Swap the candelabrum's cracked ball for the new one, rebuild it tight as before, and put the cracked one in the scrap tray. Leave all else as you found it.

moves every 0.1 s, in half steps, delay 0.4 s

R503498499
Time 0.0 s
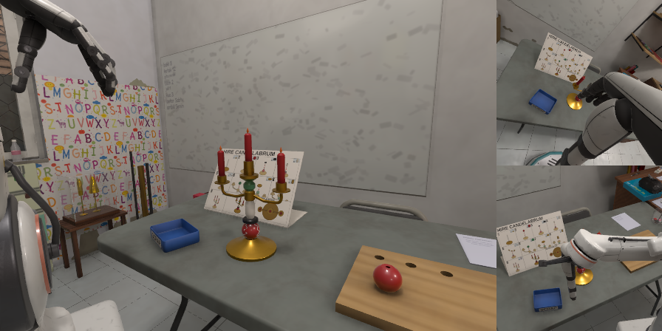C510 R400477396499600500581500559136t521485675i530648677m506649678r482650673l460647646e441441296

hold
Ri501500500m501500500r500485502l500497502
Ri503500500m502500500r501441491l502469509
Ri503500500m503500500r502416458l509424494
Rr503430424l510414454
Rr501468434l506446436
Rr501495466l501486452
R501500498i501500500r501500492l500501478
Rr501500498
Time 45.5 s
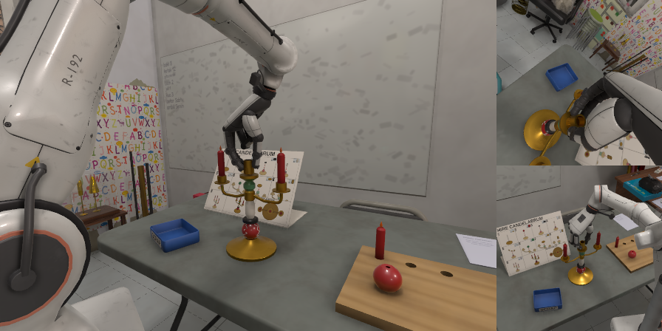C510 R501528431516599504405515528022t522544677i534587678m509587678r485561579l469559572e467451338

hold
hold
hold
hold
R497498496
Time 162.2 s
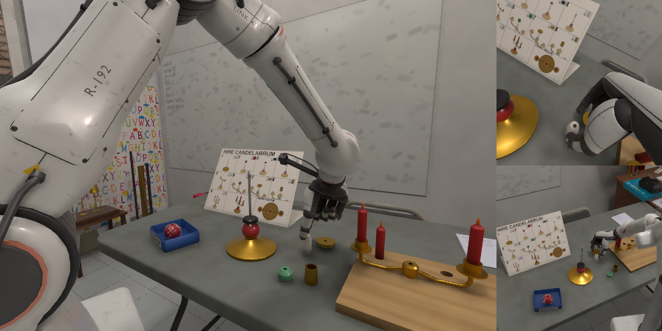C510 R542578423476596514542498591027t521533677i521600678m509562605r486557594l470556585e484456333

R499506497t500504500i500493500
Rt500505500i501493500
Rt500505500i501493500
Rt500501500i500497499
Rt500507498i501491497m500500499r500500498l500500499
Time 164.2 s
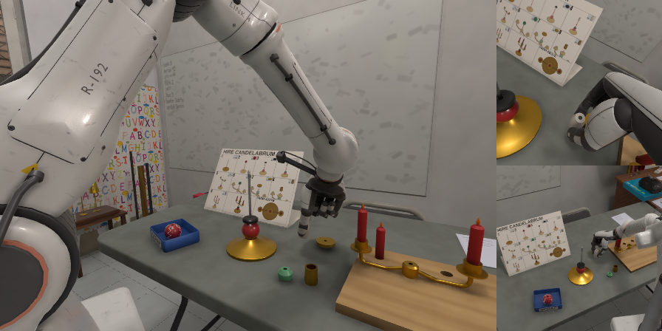C510 R537567424476596513538497593010t522543676i522586679m509563591r486558580l469559573e477451329

R443410511499486502500
R439412513499486502500
R437414512499486502500
R433418512499488502500
R432424514499490502500
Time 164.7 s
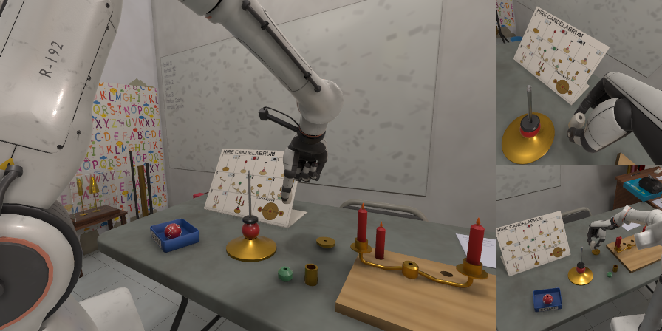C510 R525544426475596511528497596011t522543676i522586679m509564589r486561580l469559572e465445322

R437446512499492502500
R447470511501494503500
R468498506501496503500
R486518502
R496518500
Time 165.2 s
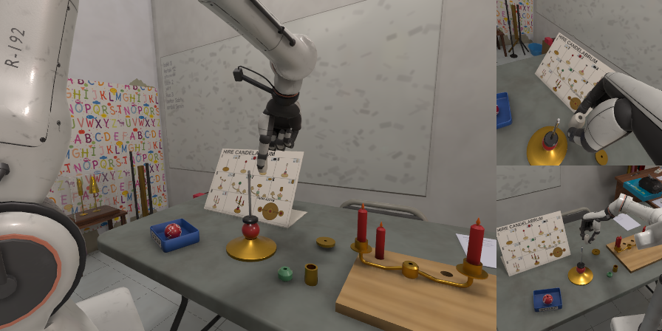C510 R506522430475596507518497598011t522543676i522586679m509564589r486561579l469559572e455442316

hold
R500498496
hold
hold
R500502500
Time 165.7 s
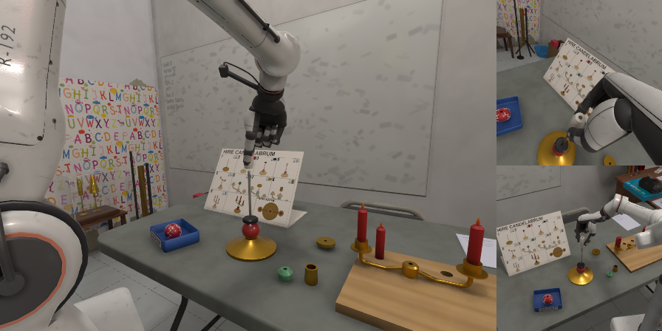C510 R501524431473596507516497599011t522543676i522586679m509564589r486561579l469559572e454442316

R502506501
R500508500
R499508497
R499506497
R502510496
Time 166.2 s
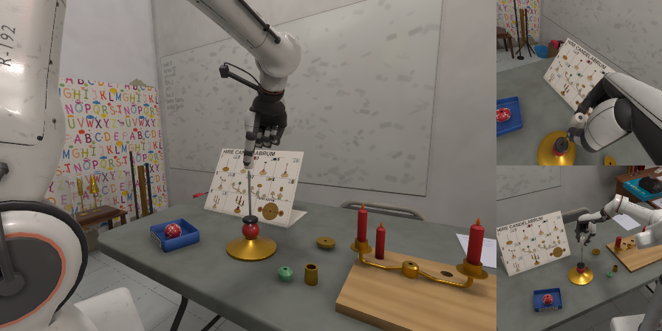C510 R501525432473596507516497599011t522543676i522586679m509564589r486561579l469559572e455442316

R501496498
hold
hold
hold
hold
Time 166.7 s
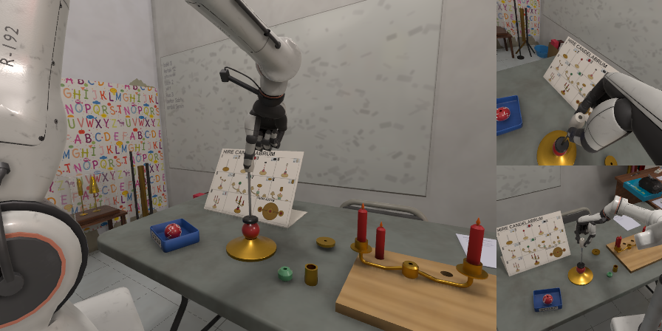C510 R502527432473596507516497599011t522543676i522586679m509564589r486561579l469559572e455442317

R499498497
hold
R498500495
R501500494
hold
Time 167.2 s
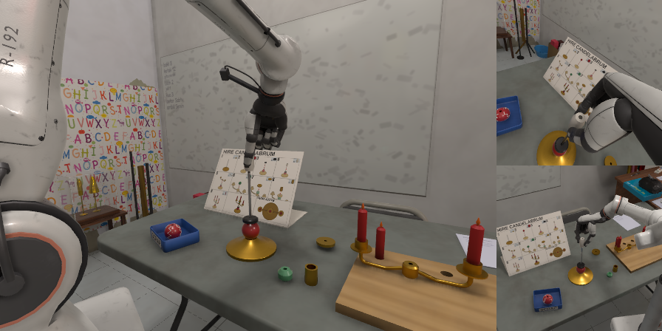C510 R502526432473596507516497599011t522543676i522586679m509564589r486561579l469559572e455442316

R503498499
R504498502
R502498501
R499498502
R496498503
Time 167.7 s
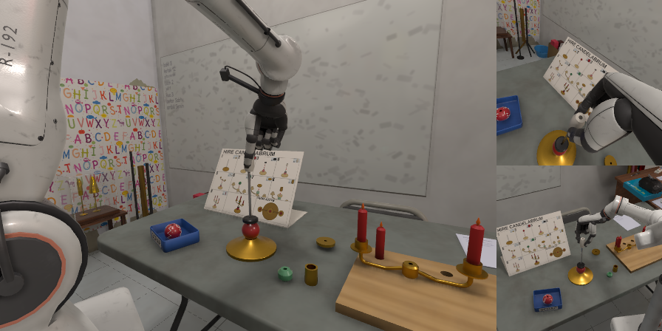C510 R502526431473596507516497599011t522543676i522586679m509564589r486561579l469559572e455442316

R496498500
R496496498
R497496496
R498498495
R501498494
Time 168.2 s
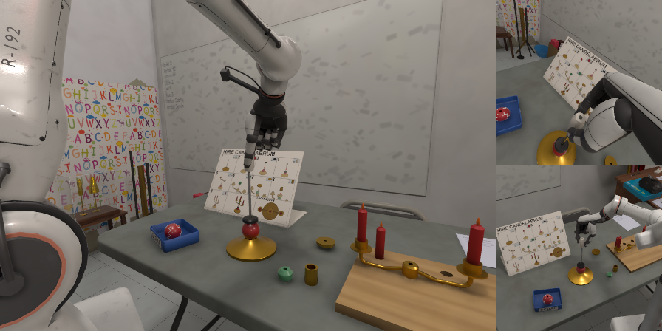C510 R501526432473596507516497599011t522542676i522585678m509564589r486561579l469559572e455442317

R503502495
R501504498
R500508500
R500508500
R501508498
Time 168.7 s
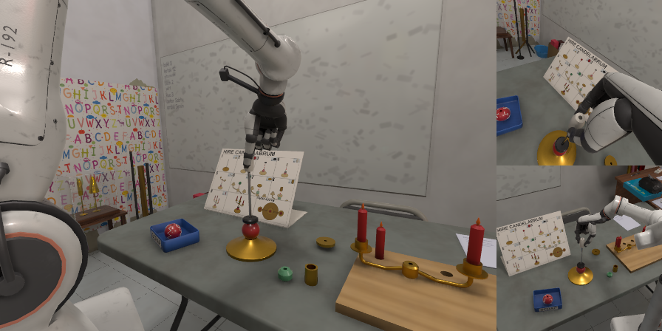C510 R502526431473596507516497599011t522542676i522585679m509564589r486561579l469559572e455442316

R499506497
R499506497
R499508497t503520495
R501506498
hold
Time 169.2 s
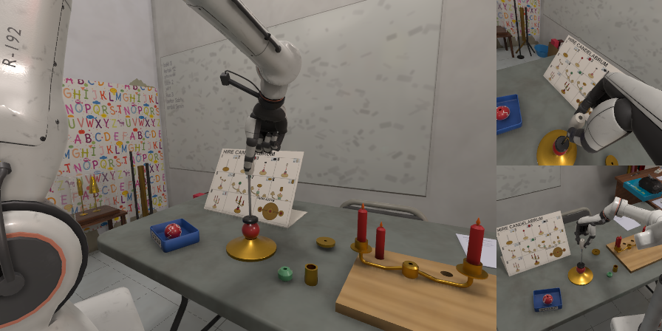C510 R502529432473596507516497599011t522542676i522585679m509564589r486561579l469559572e455443317

hold
hold
R499518497
R499540497
R499560497
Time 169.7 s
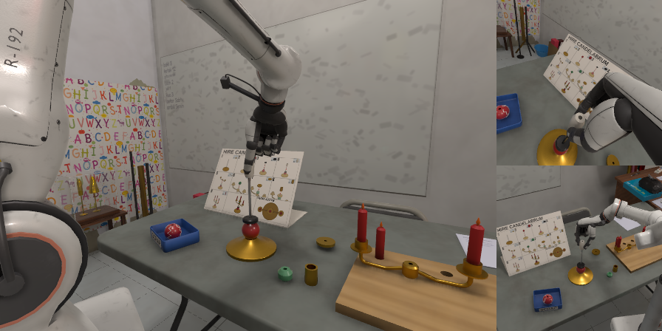C510 R502530432473596507516497599011t523542677i522585679m509564589r486561579l469559572e456443317

R499572497
R499578497
R499576497
R501568498
R499560497
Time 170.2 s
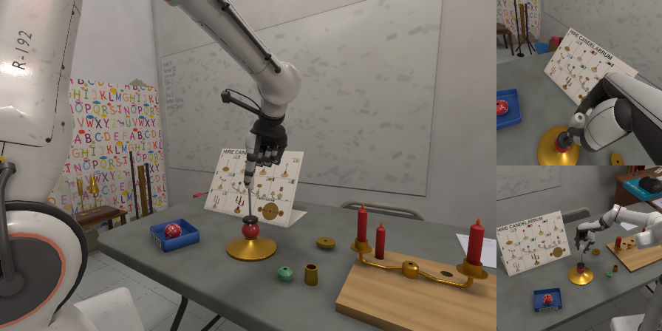C510 R502543432473596507516497599011t523542677i522585679m509564589r486561579l469559572e458444321

R499540497
R499524497
R501510498
hold
R499502497t501519494
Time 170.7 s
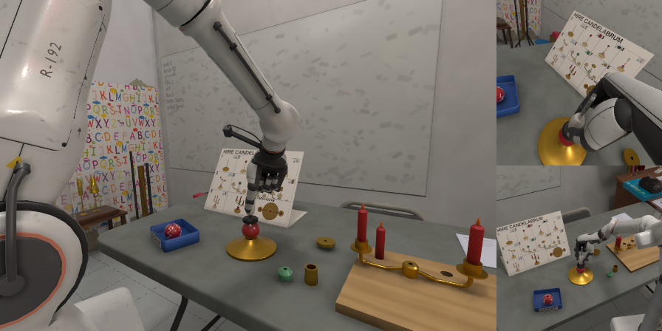C510 R502561432473596507516498599011t523542677i522585679m509564589r486561579l469559572e463446327

hold
R501498498
hold
hold
hold
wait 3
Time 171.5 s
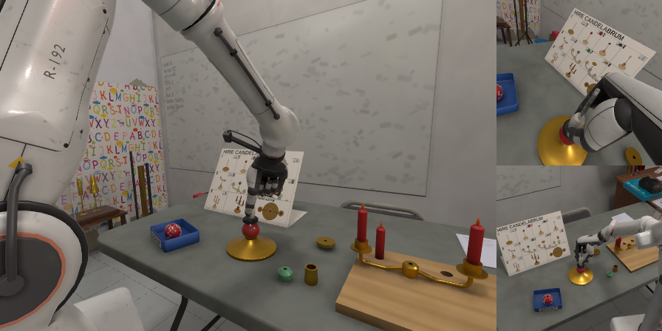C510 R502562432473596507516497599011t523542676i523585678m509564589r486561579l469559572e464446327

hold
Rt500518495
R499500497500496500500t500509498i501491497
R498502499500494500500t500499500i500501500
R499502497500498500500
R499500497t500499500i500502500
R499498497500504500500t500498500i500502500
R499494497t500497500i499503500
R499480497t499491500i499511500m500500503r500499502l500499502
R499462497t499493500m500498510r500497509l501497508
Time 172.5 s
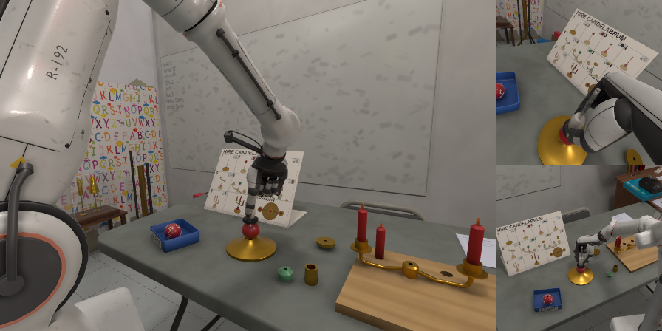C510 R502562432473596506514497599014t523540677i522587679m509564589r486561579l469559572e464447328

R501446498t499497500m500499507r500498506l500498506
R504444497t500502500m500499510r500498509
R526460493m499500508r500498507l501498504
R550478490t500501500m499500507
R570472487t499500500l501499504
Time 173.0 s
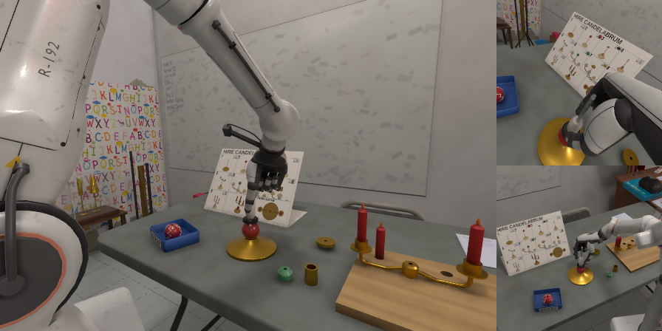C510 R502553432474596507516497599027t522532677i522599679m509562597r486559586l469556579e461445324

R579456487m500500502
R572440488r500500501l500501502
R563432488
R548440489
R533460493
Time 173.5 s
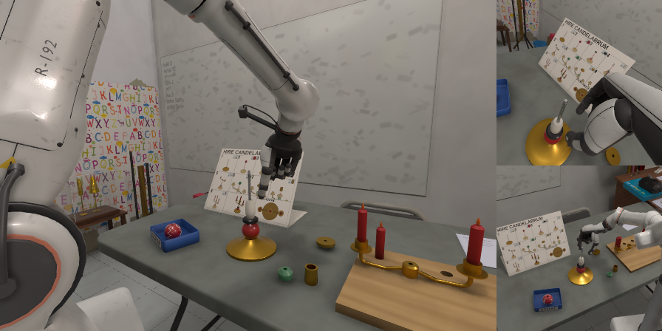C510 R518543429473596507515497599025t521534677i522599679m509562605r486557593l470555583e465446324

R518492496
R505516498
R499518497
hold
R499498497
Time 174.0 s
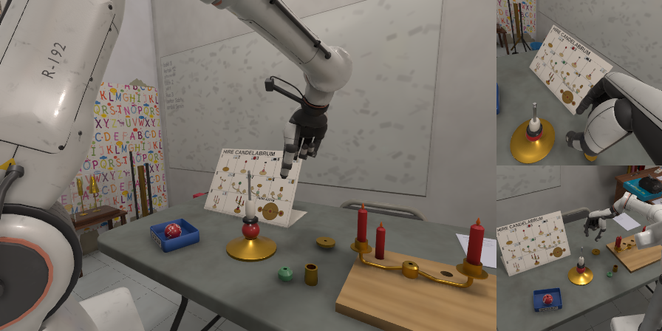C510 R528534428473596507515497599025t521534677i522599679m509562605r486557594l470555584e469447325

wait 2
Rt500495501i500507501m500500506
Rt500480503i500523502m499505529
Rt500463501i504533501m497535559
Rt500459498i509537498m498567564
Rt500470496i511524497m501579539
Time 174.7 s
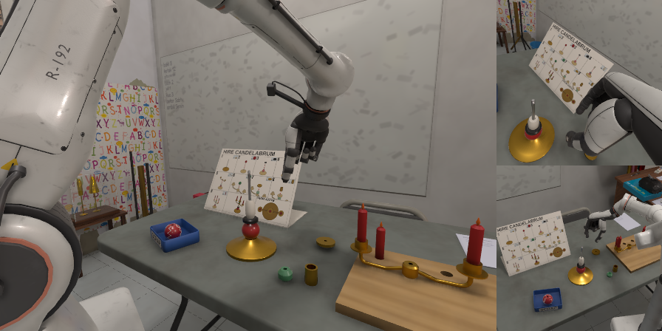C510 R528536428473596507515497599030t521531677i522604679m509561609r486557594l470555584e470448325

Ri508514497m503549511
Rm502525500
Ri501503499
R502496496t500502501i500495501m501496500
R516492486501502498500t500508502i500489501m500489500
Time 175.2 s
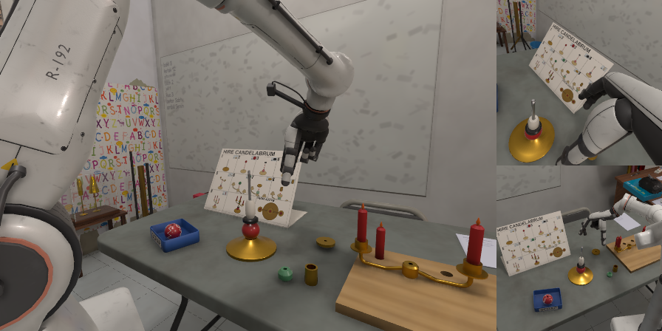C510 R528536428473596507515497599136t521486676i533646678m508641678r486557594l470555584e470448325

R534490473499506497500t500511501i500486500m500489499
R556496457497510492500t500513501i500489500m500489500
R573506446497512489500t500509500i500489500m500488500
R581516441496514487500i500487500m500488500
R583522440495516484500t500503498i500489500m500488500
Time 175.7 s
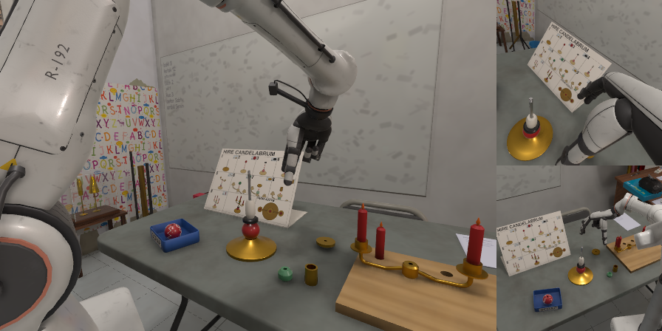C510 R534535424475597507518497598122t521493677i533634678m509637678r486557594l470555584e470447325

R581524441493518483500t500508499i500489500m500488500
R578526441491518482500t500511500i500488500m500488500
R580532442492518480500t500512500i500488500m500488500
R579536444492518480500t500512500i500489500m500488500
R579540444490518481500t500511500i500495500m500495500
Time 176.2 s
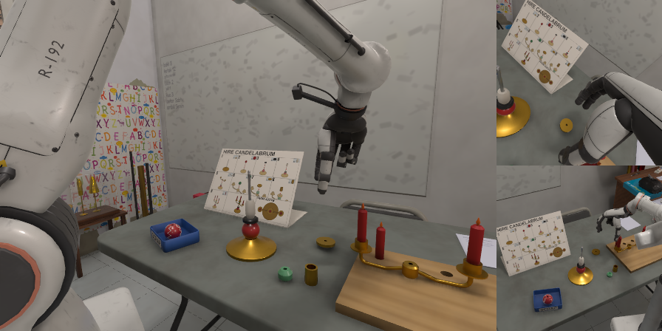C510 R557540408489599505533499595090t522506676i533617678m509617678r486557594l470555584e473448321

R574544449490516484500t500511500i500496500m500496500
R572550449492514485500t500511500
R569556450493512487500t500502500i500496500m500496500r500500499
R561564457496508491500t499500500i500499500m500499500r499500500
R550570465497504494500t500499500
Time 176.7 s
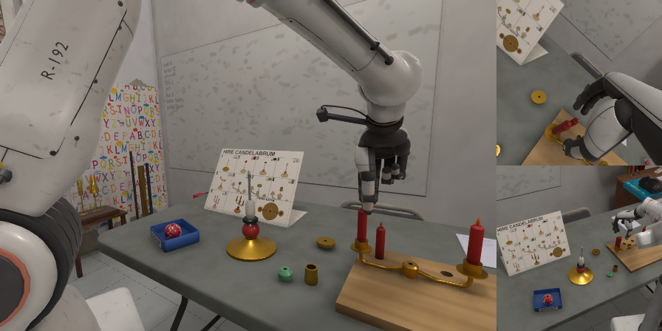C510 R579551393504600498547500588059t521524677i533604678m509605678r486557594l470555584e479450320

R530560477t501509499i500498499m500497499r500501498l501500499
R512542490t500503500i500501500m500501500r500501500l501500500
R502522496t500504500i500499500m500499500
Rt500499500i500502500m500502500r500500501l500500501
Ri500501500m500501500
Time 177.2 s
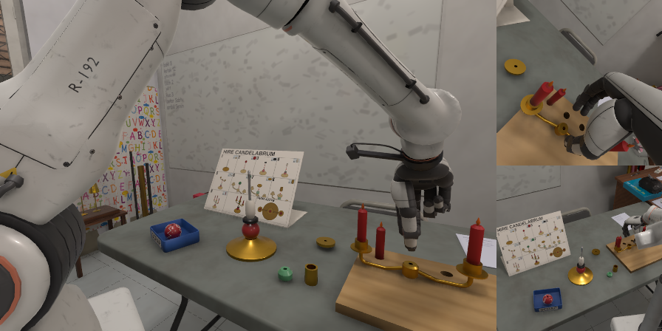C510 R593567384508600495552501585053t521527676i533602678m509602678r486557594l470555584e490456322

Rt500499500
hold
hold
R499498502
hold
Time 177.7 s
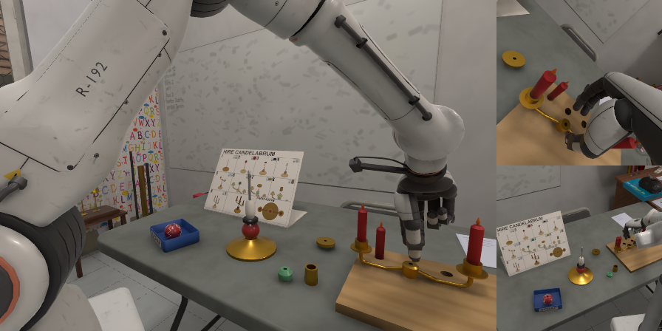C510 R593570383509599494552500585052t521530676i533603678m509603678r486557594l470556585e491457322

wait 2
R497510501500502500500t500505500i500495500m500496500
R497522501500504500500
R497534501500504500500i500495500m500496500
R499536502501504498500t500504500i500495500m500496500
R497540501i500495500m500496500
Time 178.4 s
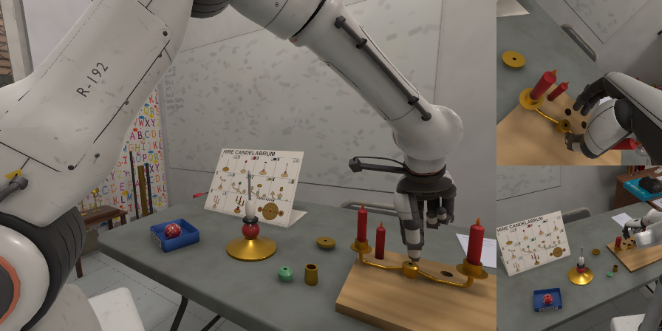C510 R593571384509599494553500585050t521530676i533602678m509602678r486557594l470556585e491457322

R498536499500502500500t500503500i500495500m500496500
R498528499t500504500i500495500m500496500
R498518499i500495500m500496500
R498506499501500498500t500504500i500495500m500496500
Rt500499500i500495500m500496500
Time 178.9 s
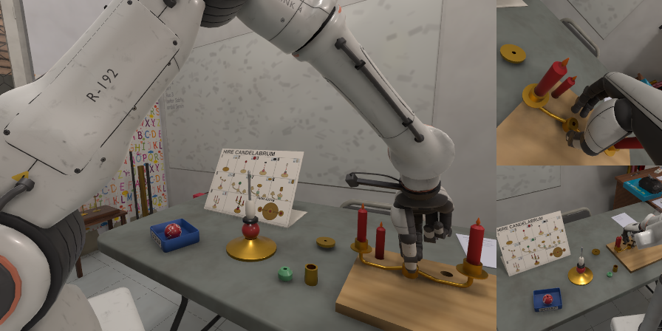C510 R593581384508599494555500583036t522537676i533593678m509595678r486557594l470556585e495460324

Ri500495500m500496500
Ri500499500m500496500
Rm500496500
Rm500496500
Rm500496500
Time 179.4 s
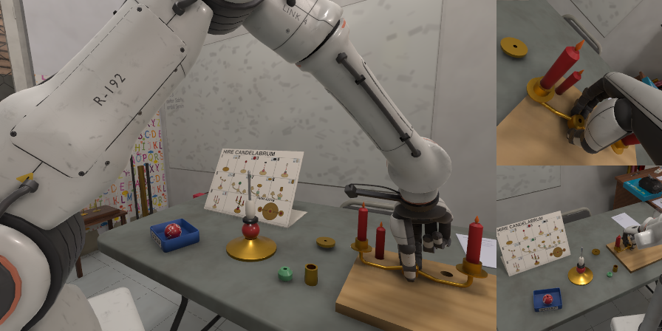C510 R593584384509599494556500583028t522538677i534586678m509589678r486557594l470556585e496461325

Rt500505499i500498499m500499499
Rt501513497i499494498m500496497r500500497l500500497
Rt501514497i499494498m500495497r500500496l501501496
R498494499t501515496i499493498m500493497r500500496
R498474499i499492498r500500496l501501496
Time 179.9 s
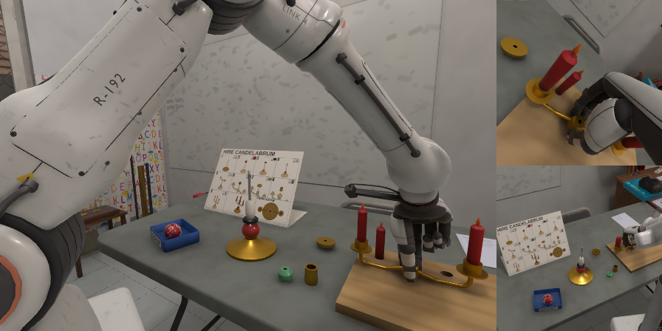C510 R593584384509599494555500583026t522538676i534586678m509585678r486557594l470556585e496461325

R495450502t501516496m499492497r500500496
R485422508t501518496i498490497m499491497r500501496l501501497
R469408516t501520495i498489496m499490496r500501496l500501497
R457404522r500501496l500501497
R445408528t502522494i498488496m500489495r500501496l500501497
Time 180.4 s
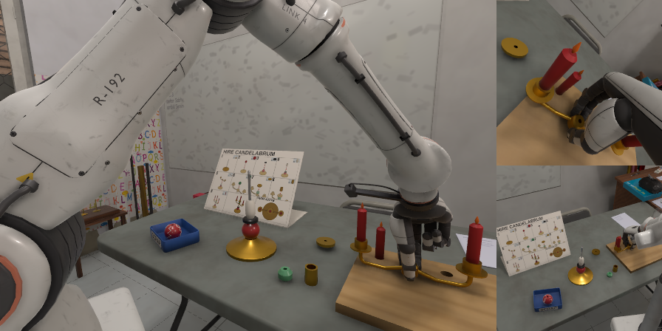C510 R593581384509599494555500583023t522541676i534585678m509585677r486557588l470557579e493459324

R437418530r499501496l500501497
R431422534
R424426537r499502498l500501498
R423432539499502502500
R423436539
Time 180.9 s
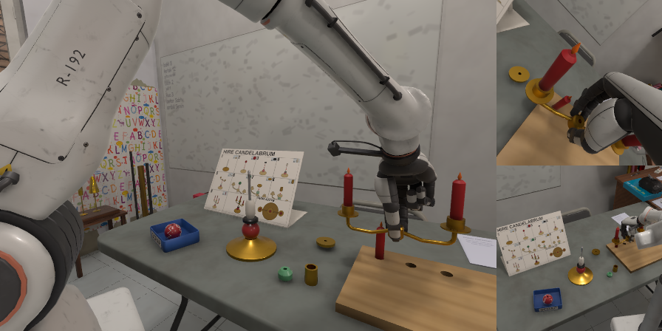C510 R582558390509599495555499583022t521541676i534584678m509585678r486558582l470558574e477449320

R420438542
R417442542
R414444543
R412448542499500502500
R412450544
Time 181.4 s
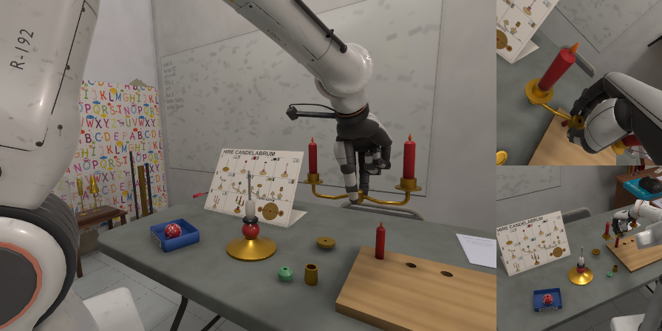C510 R560538401509599495556499583022t522541676i534584678m509585678r485560580l469560572e461443316

R411454546
R411458546
R408462547
R409468545500500500500
R406476546
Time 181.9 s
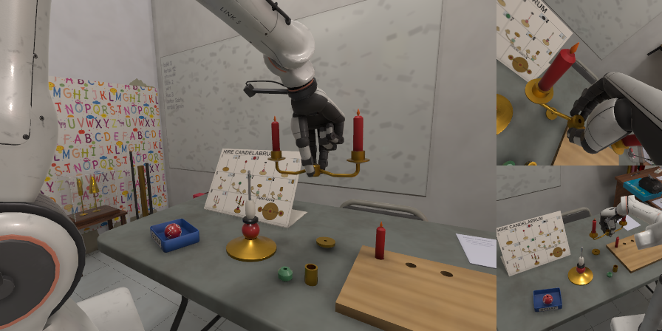C510 R536526414509599494556500583022t522541676i534584678m509585678r485560580l469560572e450441310

R406488546
R415506541
R433524533
R459536519
R484536505501500503500
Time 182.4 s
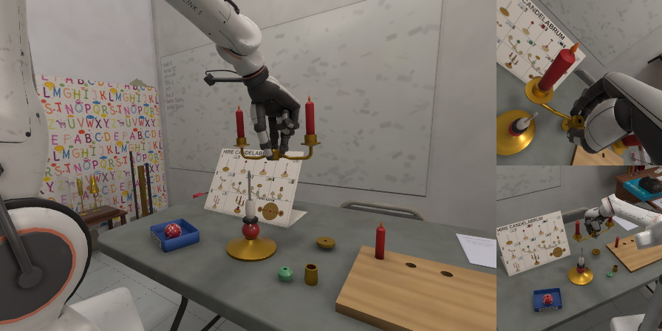C510 R513519425510599494557499582022t522541676i534584678m509585678r485560580l469560572e446441308

R498520499
hold
hold
hold
hold
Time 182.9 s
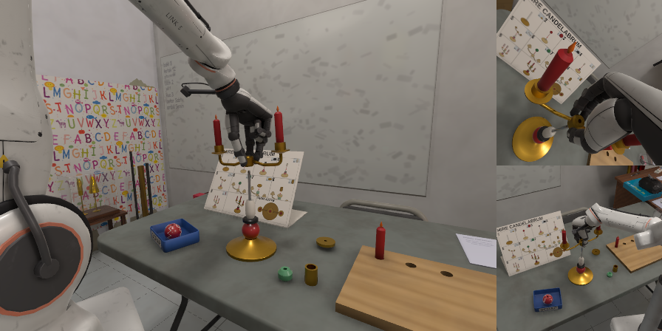C510 R500527432509599494557500582022t522541676i534584678m509585678r485560580l469560572e446441311

hold
R500496496
R501496494
hold
hold
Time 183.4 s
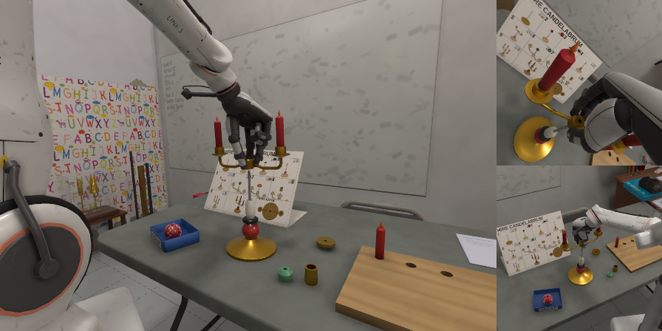C510 R501527432509599494557500582022t522541676i534584678m509585677r485560580l469560572e446441311

hold
R501498498
R501502498
R501504498
R500506496
R500506496
R499508497
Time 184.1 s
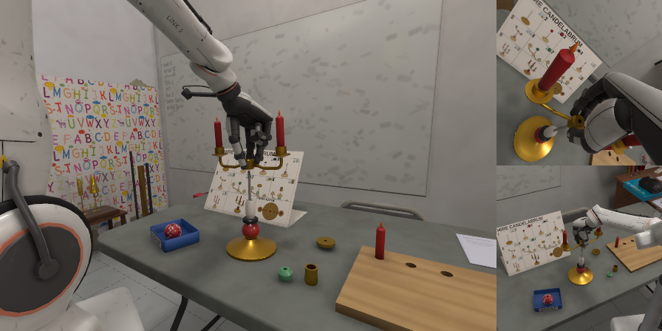C510 R501528432509599494557500582022t522541676i534584678m509585678r485560580l469560572e446441310

R501508498
R499506497
R499506497
R499504497
R499506497
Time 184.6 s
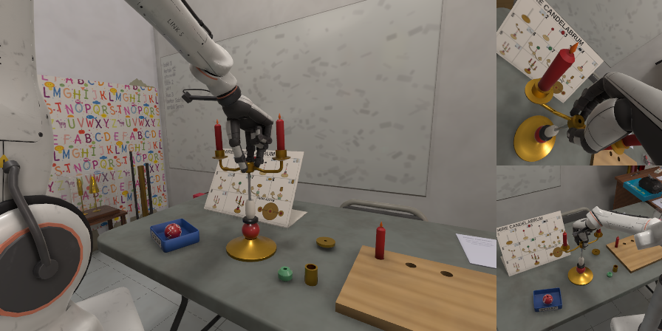C510 R501530431509599494557500582022t522541676i534584678m509585677r485560580l469560572e447441311

R501496498
hold
hold
hold
hold
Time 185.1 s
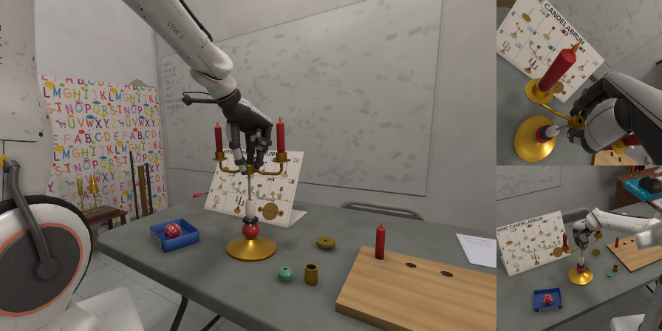C510 R501531431509599494557500582022t522541676i534584678m509585677r485560580l469560572e447441311

hold
R499498497t503522494i498488496m499490496r500501499
R497498496
hold
R500498496
hold
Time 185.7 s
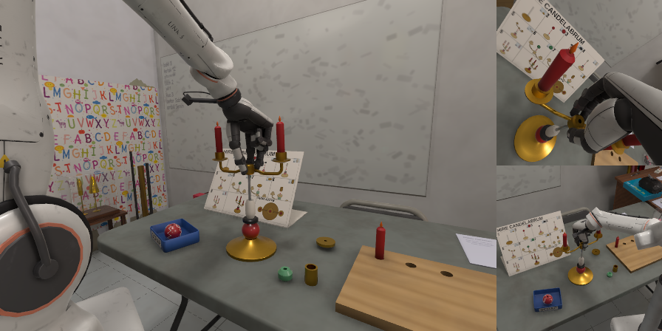C510 R501531431509599494557500582022t522541676i534584678m509585677r485560580l469560572e447441311

R502496496
R504496497
R503496499
R502496501
hold
